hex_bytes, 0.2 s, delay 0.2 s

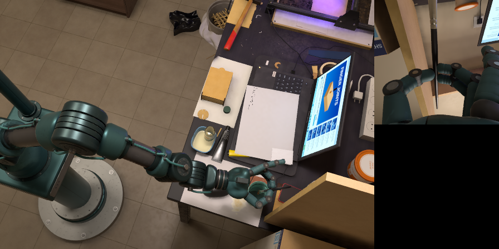R 252 1052 226, 98 17 -14, 16 -13 98, 3, tips 0 -13 128, 35 80 145, 12 8 131, -12 8 131, -35 80 145. Camera 1296, 0 92 38, 100 0 0

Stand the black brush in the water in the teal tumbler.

9757CB82D8187E6808FF9800800800800800800800800800800800800800800800
